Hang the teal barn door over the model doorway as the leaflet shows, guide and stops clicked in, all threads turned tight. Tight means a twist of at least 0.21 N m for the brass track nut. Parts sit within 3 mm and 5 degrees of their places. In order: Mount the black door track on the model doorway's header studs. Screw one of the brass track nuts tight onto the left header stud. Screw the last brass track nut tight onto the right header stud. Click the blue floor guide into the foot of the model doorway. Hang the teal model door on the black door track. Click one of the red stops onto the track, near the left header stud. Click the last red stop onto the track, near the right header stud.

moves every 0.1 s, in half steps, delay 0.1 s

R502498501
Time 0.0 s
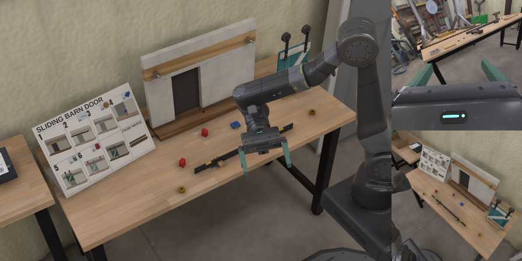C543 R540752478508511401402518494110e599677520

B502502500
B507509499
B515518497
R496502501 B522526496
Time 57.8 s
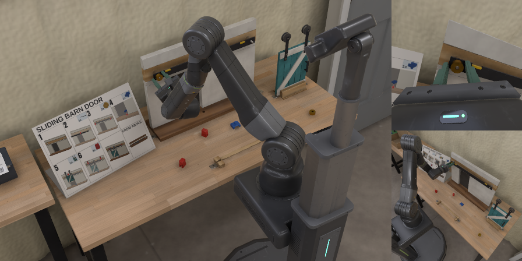C543 R450785638449500586579460547036e498696563

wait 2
R518500483501500496500
R539506469499500490508
R567516479497500472500
R587530500494500454500
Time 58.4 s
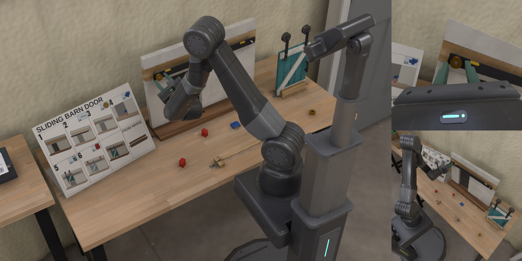C543 R454786635449502586577457547036e499695562

R602538517494500446500
R609544521493498442500
R611546521489496441500
R613544520487496443500
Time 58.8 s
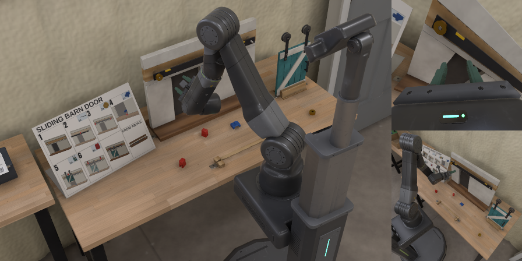C543 R475794637454526585554433550044e511689565

R613542520488494447500
R613542520487494450500
R611542521484492453500
R612542518482490455500
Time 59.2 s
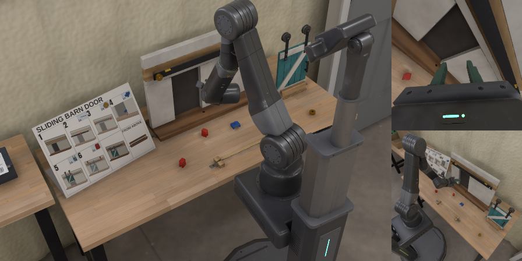C543 R500804642466550579521422559044e524685570

R612542518481490459500
R612542516480488462500
R610542517480486464500
R610540517479484466500
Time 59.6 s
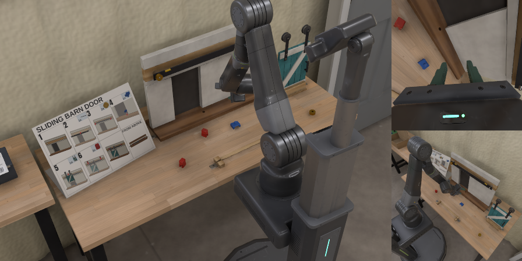C543 R525814647479570568490429570044e536684577

R612540516475482469500
R612540516475482474500
R612542516475480475500
R613542514475476475500
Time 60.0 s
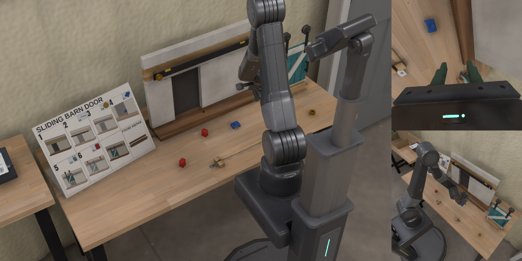C543 R549823651489585551465448578044e547687586

R613540514473474476500
R611540515474474478500
R609538515475472482500
R607536514476470486500
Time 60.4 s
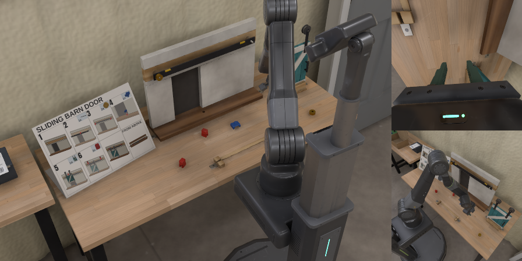C543 R574832655496595532443472577044e560694597

R605536514476470488500
R605536514477470490500
R599532514478470493500
R588528512481472497500
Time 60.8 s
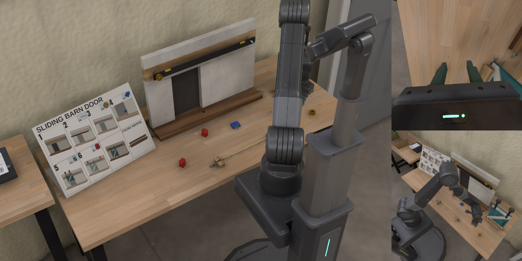C543 R598841658500599512424492565044e574704607

R567522510487478497500
R545514507491484498500
R523506502496492499500
hold
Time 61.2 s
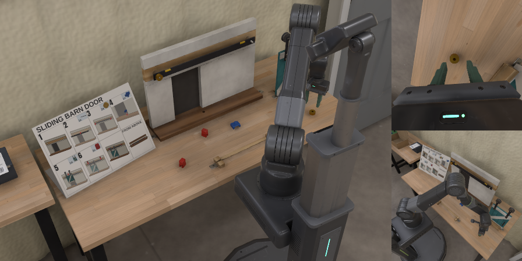C543 R613846661500600501414500551044e583713613

hold
hold
hold
hold
R497498497
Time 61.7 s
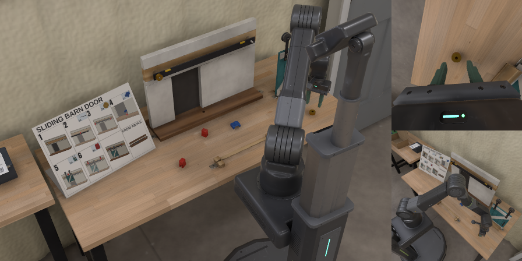C543 R614846661500600500413500550044e584714613

hold
R497498497
hold
hold
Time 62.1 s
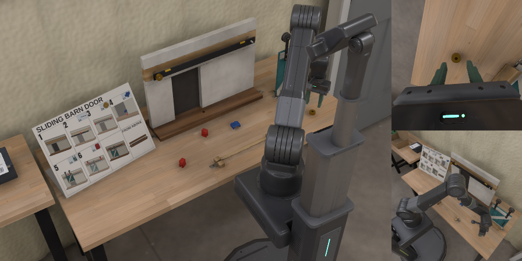C543 R614846661500600500413500550044e584714613

hold
R501518498
R501536498
R501542498
R501538498
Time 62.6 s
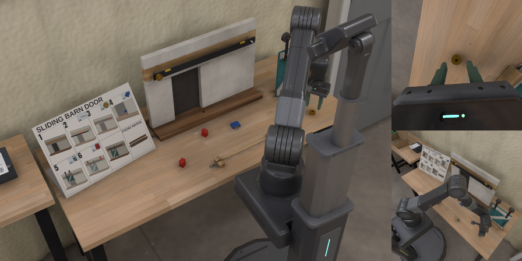C543 R614851661500600500413500550044e584717615

R501532498
R499524498
R499512498
R499502498
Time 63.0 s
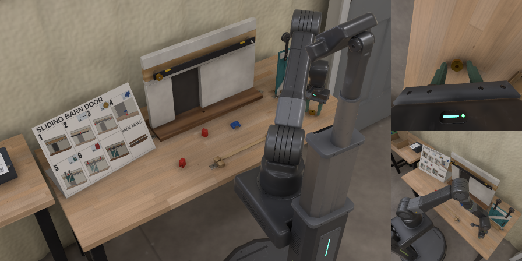C543 R614858660500600500413500550044e585722618

hold
R499498498500498500476
hold
hold
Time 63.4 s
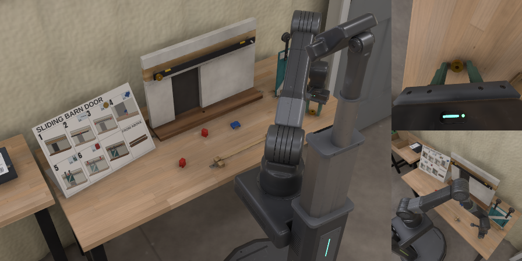C543 R615859661500600500413500549044e585722618

hold
hold
hold
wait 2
R494472500501500502500
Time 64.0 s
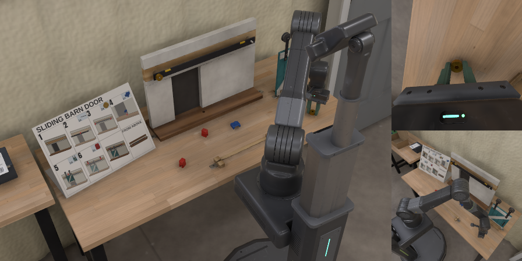C543 R615859661500600500413500549026e585722619

R484444502504498507500
R459428511513494519500
R434422517523490533500
R418414525531486541500
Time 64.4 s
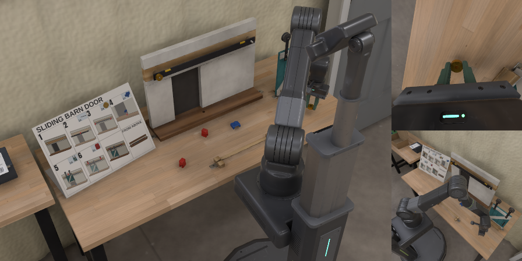C543 R610849662493600505412491547026e584715614

R411410529539484546500
R409406530547484546500
R411404529550486543500
R412402529553488538500
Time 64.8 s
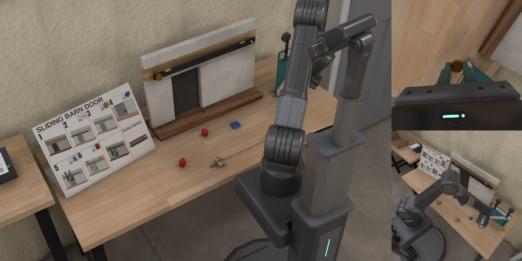C543 R591830668461587529417453529026e585703603

R413402531559492534500
R415400530561496530500
R419398529560500526500
R420398527561506521500
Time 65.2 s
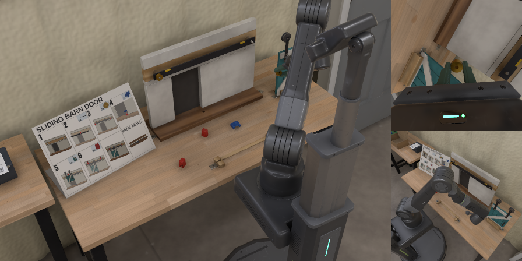C543 R572809675440556557431427498026e585696595

R423404530562510517500
R430422539557516512500
R444446548549520506500
R462470545538518503500
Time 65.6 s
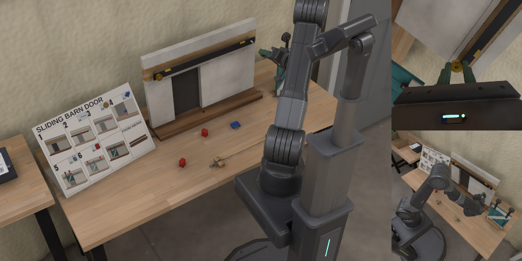C543 R556789683440518578439427470026e582694594

R478488535525514500500
R488496518512508499500
hold
hold
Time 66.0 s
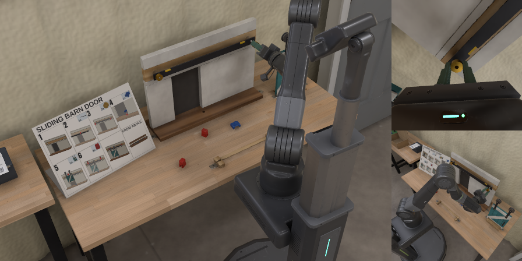C543 R550785691449501586435434463026e579699600

hold
hold
R498496501502498501500
R497494503
